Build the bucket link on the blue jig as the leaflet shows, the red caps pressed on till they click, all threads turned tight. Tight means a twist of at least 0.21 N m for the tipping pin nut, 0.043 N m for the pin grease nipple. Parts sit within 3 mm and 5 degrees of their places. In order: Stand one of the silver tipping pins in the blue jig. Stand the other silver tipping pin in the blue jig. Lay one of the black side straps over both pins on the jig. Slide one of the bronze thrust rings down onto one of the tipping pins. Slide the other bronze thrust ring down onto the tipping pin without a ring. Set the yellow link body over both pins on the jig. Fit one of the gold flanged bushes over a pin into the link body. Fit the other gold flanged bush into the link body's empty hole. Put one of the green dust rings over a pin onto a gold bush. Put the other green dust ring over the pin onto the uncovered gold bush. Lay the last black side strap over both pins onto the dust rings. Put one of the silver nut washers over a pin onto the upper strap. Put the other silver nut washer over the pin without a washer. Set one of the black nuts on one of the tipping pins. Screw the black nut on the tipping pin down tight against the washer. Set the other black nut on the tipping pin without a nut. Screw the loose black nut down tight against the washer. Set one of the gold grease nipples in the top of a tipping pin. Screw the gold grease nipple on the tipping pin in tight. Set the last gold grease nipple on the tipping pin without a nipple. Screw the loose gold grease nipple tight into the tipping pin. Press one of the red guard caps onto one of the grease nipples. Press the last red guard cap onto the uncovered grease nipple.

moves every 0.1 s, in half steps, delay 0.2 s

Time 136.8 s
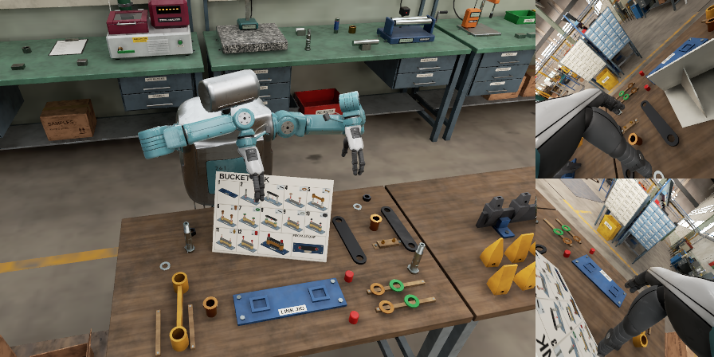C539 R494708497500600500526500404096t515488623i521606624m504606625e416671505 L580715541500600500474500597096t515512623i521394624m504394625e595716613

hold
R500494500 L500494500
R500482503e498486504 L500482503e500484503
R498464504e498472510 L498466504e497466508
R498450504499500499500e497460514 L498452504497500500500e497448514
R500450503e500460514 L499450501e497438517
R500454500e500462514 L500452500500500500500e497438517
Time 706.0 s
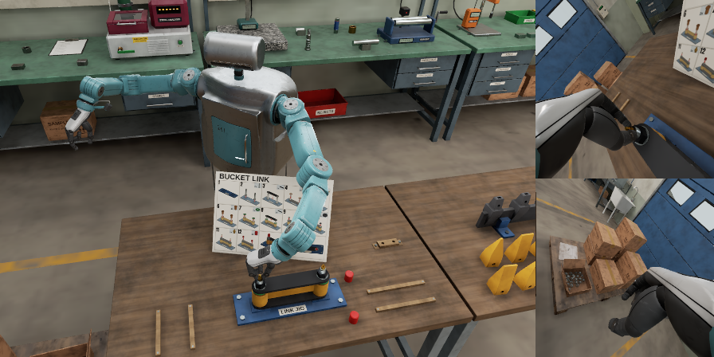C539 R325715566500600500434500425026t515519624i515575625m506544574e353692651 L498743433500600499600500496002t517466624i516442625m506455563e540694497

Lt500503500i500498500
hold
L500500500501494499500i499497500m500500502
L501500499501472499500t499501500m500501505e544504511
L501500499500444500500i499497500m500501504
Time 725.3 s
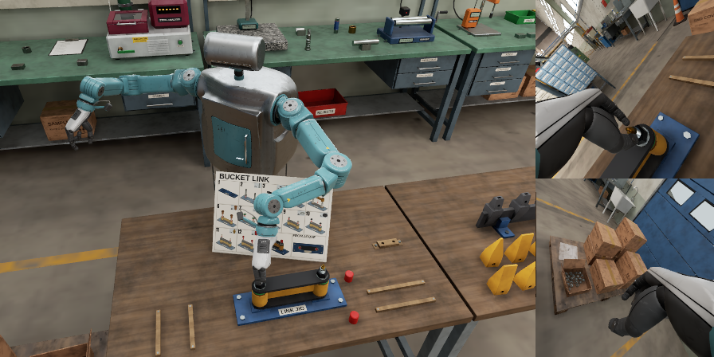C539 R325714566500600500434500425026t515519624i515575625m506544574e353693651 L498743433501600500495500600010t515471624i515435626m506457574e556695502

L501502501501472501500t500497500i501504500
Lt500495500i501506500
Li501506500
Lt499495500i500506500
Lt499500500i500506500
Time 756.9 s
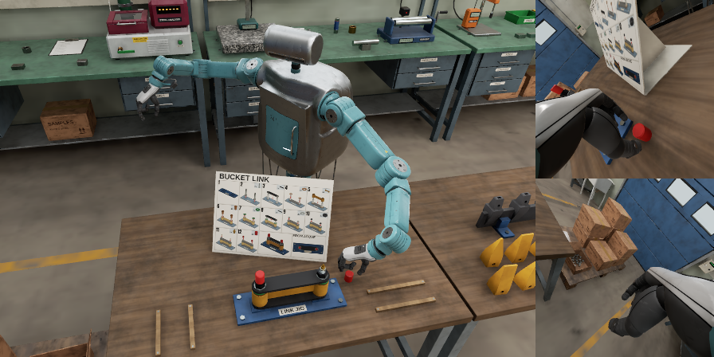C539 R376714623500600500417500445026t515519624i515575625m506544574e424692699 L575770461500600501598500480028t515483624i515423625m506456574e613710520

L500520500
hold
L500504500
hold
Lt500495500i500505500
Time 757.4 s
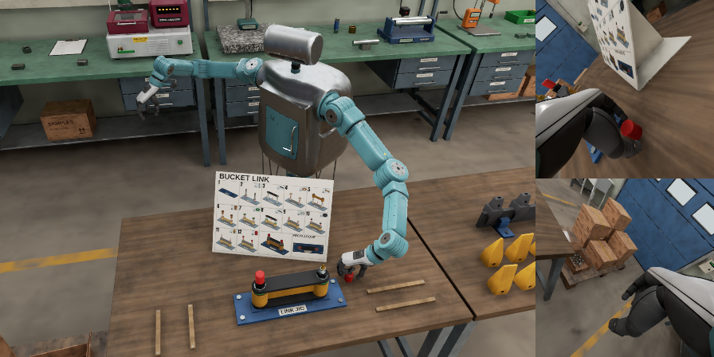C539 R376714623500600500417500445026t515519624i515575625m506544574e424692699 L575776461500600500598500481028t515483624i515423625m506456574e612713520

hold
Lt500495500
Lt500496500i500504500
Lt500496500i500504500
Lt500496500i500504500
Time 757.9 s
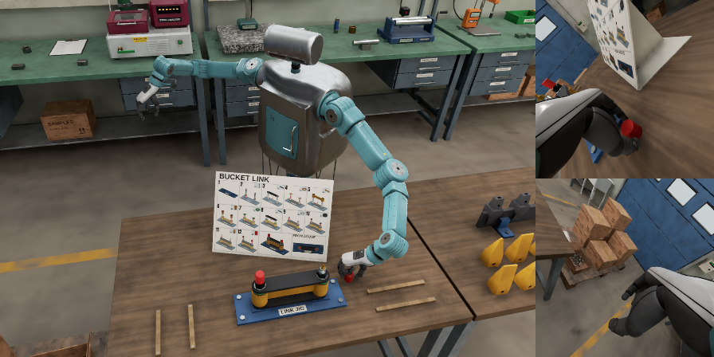C539 R376714623500600500417500445026t515519624i515575625m506544574e424692699 L575776461500600500598500481020t515477624i516428625m506456574e612713520

Lt500496500i500505500
Lt500496500i500505500
Lt500496500i500505500
Lt500497499i500503499
Lt501489497i501511497m500500498
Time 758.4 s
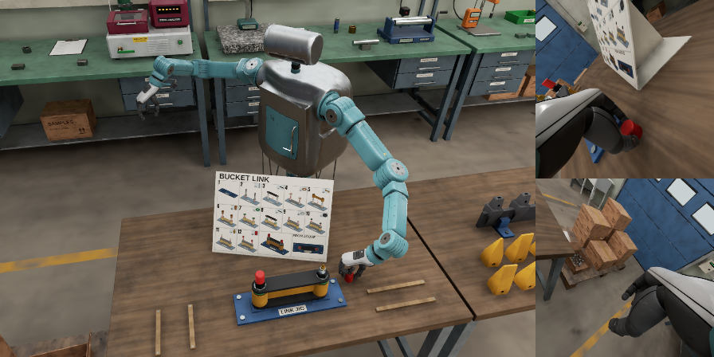C539 R376714623500600500417500445026t515519624i515575625m506544574e424692699 L575776461500600500598500481013t515473625i516434626m506456574e612713520

Lt502481494i503518494m500500497
Lt502480493i503519493m500500497
Lt502479493i503520493m500500497
Lt502480494m500500497
Lm500500497
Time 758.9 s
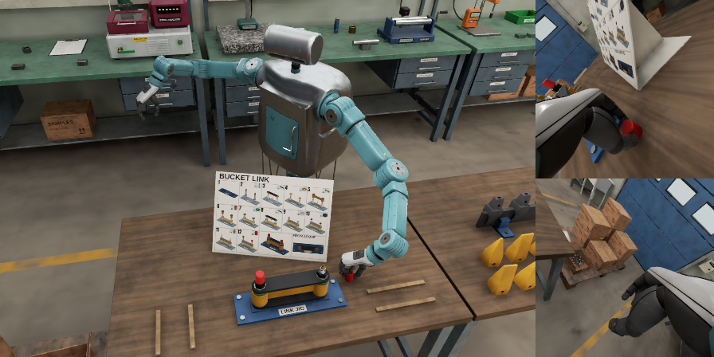C539 R376714623500600500417500445026t515519624i515575625m506544574e424692699 L575776461500600500598500481010t515471624i516435625m506456571e612713520

Lm500500497
L500498500
L500484500m500500497
L499466499
L490442493500498500500t503480494m500500497
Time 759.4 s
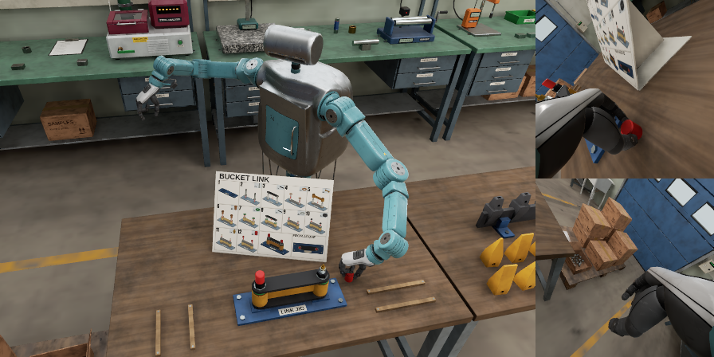C539 R376715623500600500417500445026t515519624i515575625m506544574e424692699 L575774461500600500598500481010t514471624i516436625m506456567e612712520

L482422484500494500500
L474406475500492500500
L467400471500492500500m500499498
L462398469500490500500
L461398468501490501500
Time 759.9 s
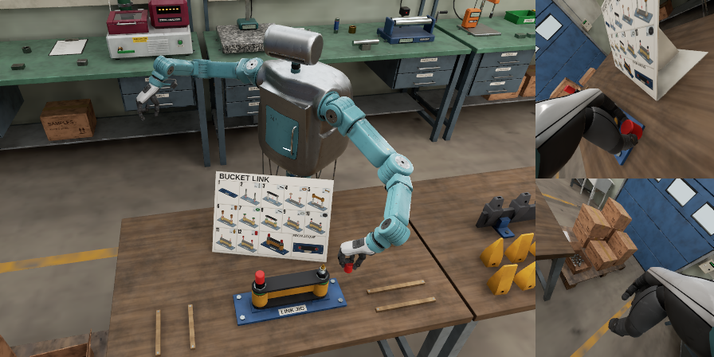C539 R376714623500600500417500445026t515519624i515575625m506544574e424692699 L570754457501600500599499486010t515471624i516436625m506456563e613704517

L458404462501488501500
L454412458500486500500
L445428451500484500500
L436442445500482500500
L439468448499484501500t504480494
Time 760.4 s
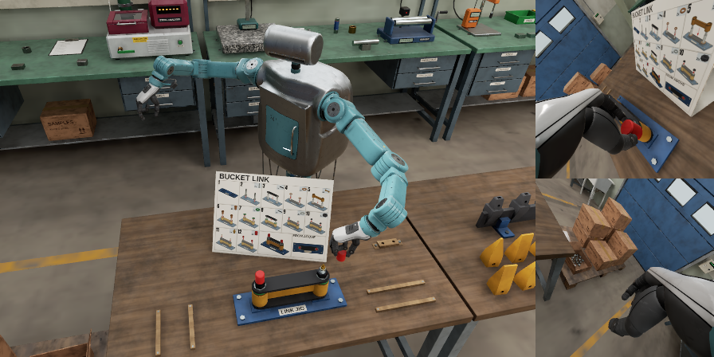C539 R376714623500600500417500445026t515519624i515575625m506544574e424692699 L558731447501600501600499498011t515471624i516436625m506455562e601697508

L451496458499488501500
L471518475497492500500
L489524488
L497520497
L500508500
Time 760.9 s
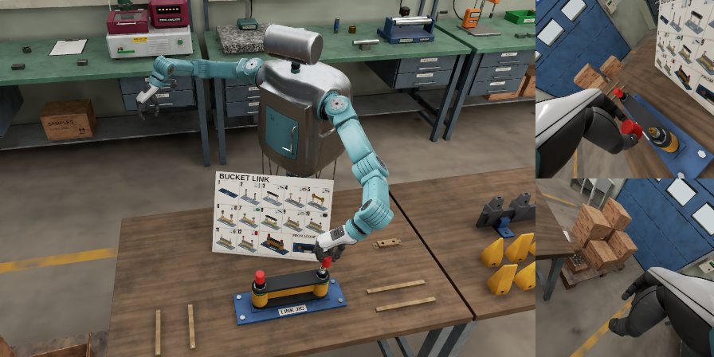C539 R376715623500600500417500445026t515519624i515575625m506544574e424692699 L548730438501600501600499507011t515471624i516436625m506455562e587695503

hold
hold
hold
L498506513
L497514525
L498526527
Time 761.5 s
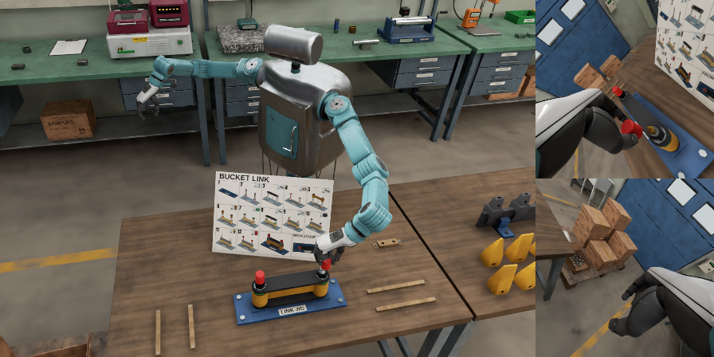C539 R376715623500600500417500445026t515519624i515575625m506544574e424692699 L548731438500600500600500507011t515471624i516436625m506455562e589697504

L500534517500500500500
L500534508
L500528503500500500500
L500522500
L500518500
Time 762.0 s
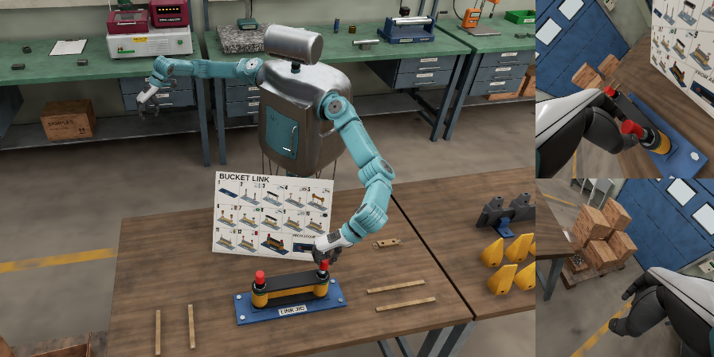C539 R376715623500600500417500445026t515519624i515575625m506544574e424692699 L547738443501600500600499507011t515471624i516436625m506455562e595702506

hold
hold
hold
L500504500t504478493i503521493
L500508500t504477492
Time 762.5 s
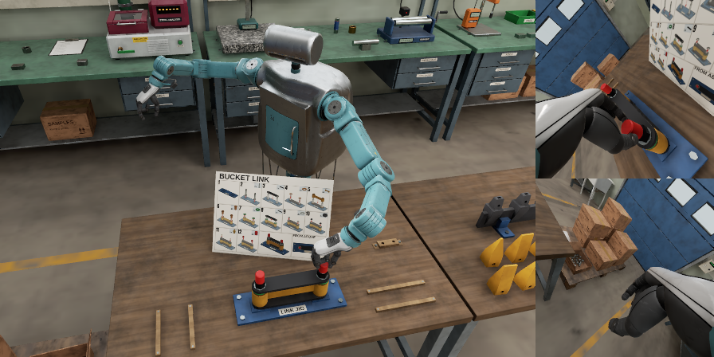C539 R376714623500600500417500445026t515519624i515575625m506544574e424692699 L547741443501600500600499507011t516471624i516436625m506455562e595703507

L500510500i502521492
L500512500i502522492
L500514500i502522492
L501516499
hold
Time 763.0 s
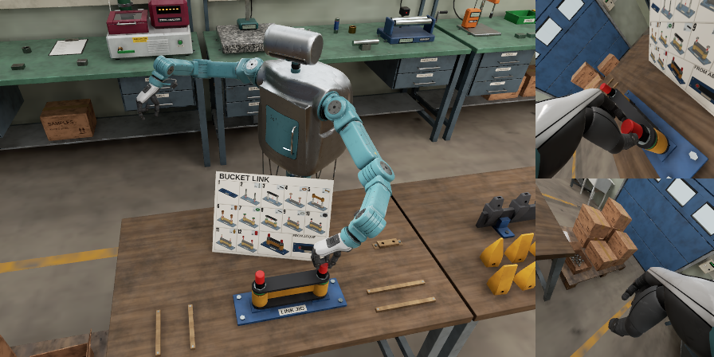C539 R376714623500600500417500445026t515519624i515575625m506544574e424692699 L547742443500600500600500507010t517471624i516436625m506455562e595703507

hold
hold
L500508497
L499502499
L500498500
L500494500
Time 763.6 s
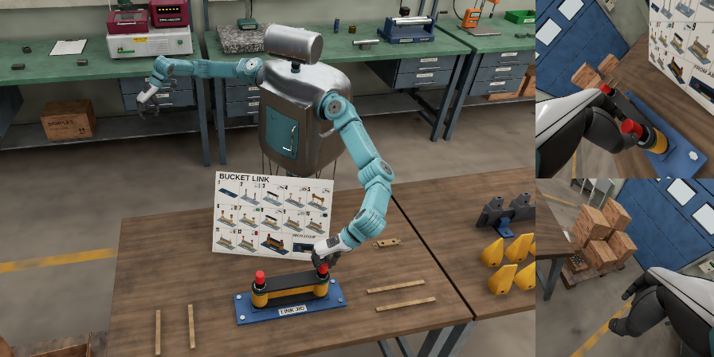C539 R376715623500600500417500445026t515519624i515575625m506544574e424692699 L547742443500600500600500507010t517471624i516436625m506455562e594703507

hold
Lt502478492
hold
hold
L500500500
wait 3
L500500500
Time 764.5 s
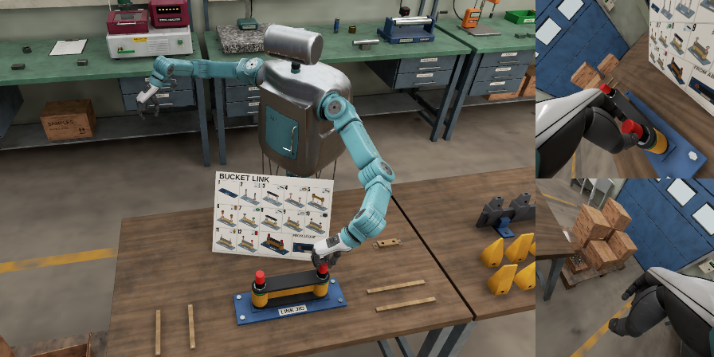C539 R376714623500600500417500445026t515519624i515575625m506544574e424692699 L547741443501600500600499507012t516472624i516435625m506455562e595703507

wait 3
Lt501484495i502516495
Lt500495499i500505499
Lt500501500i500499500
Lt500501500i500499500
Lt500501500i500498500
Lt500502500i500498500
Lt500507500i500494500m500501502
Lt500508500i500493500m500502507
Lt499506500m500501508
Lm500501507
Lm500500505
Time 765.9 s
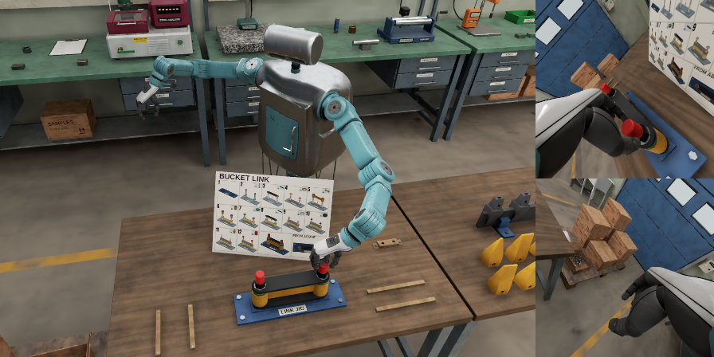C539 R376714623500600500417500445026t515519624i515575625m506544574e424692699 L547742443501600500600499507023t516480624i516426625m506457568e595703507

Lm500500504
L500498500
L500486500
L501470499
L504450499
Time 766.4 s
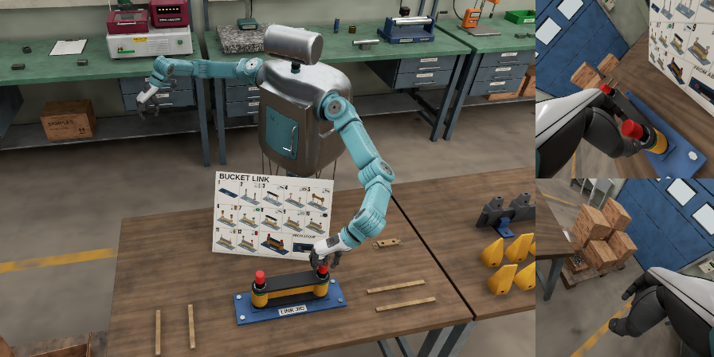C539 R376715623500600500417500445026t515519624i515575625m506544574e424692699 L547740443501600500600499507025t515481624i516426625m506457574e595703507

L513436499
L531426501
L545424501
L548432501
L540446501
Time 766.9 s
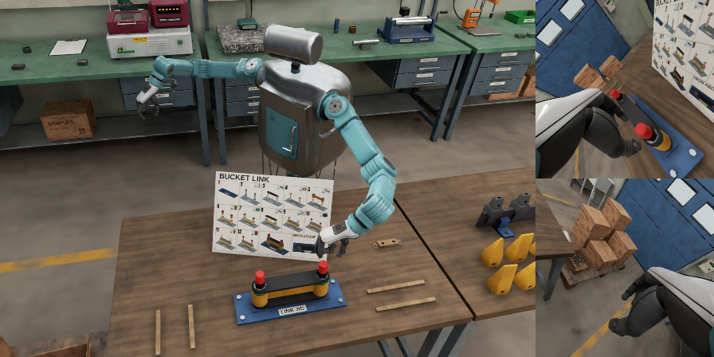C539 R376714623500600500417500445026t515519624i515575625m506544574e424692699 L553724443501600500600499507025t515481624i516426625m506457574e597696506

L527462499
L517476500
hold
L503498500
hold
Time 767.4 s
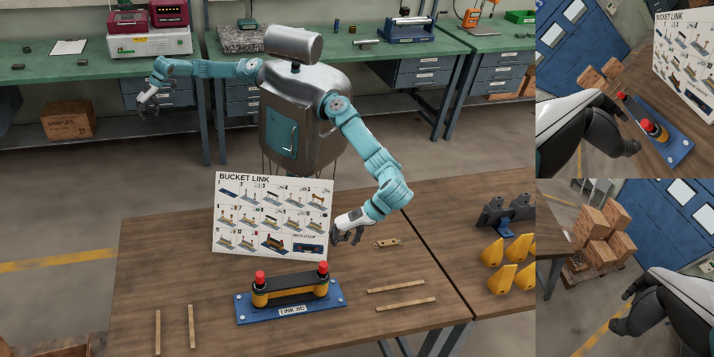C539 R376715623500600500417500445026t515519624i515575625m506544574e424692699 L560715443501600500600499507025t515481624i516426625m506457574e598691505

hold
hold
hold
hold
hold
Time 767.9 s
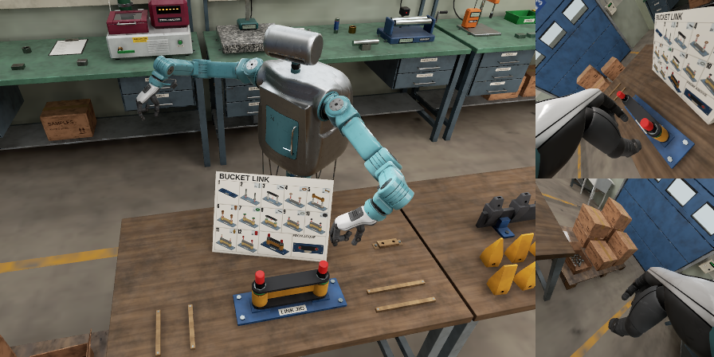C539 R376714623500600500417500445026t515519624i515575625m506544574e424692699 L560715443501600500600499507025t515481624i516426625m506457574e598691505

hold
hold
hold
hold
hold
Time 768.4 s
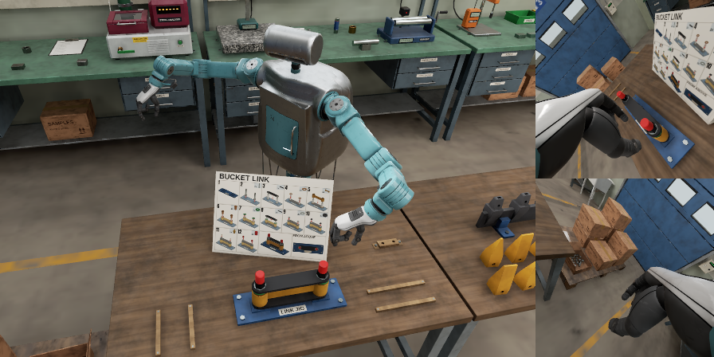C539 R376714623500600500417500445026t515519624i515575625m506544574e424692699 L560715443501600500600499507025t515481624i516426625m506457574e598691505

done
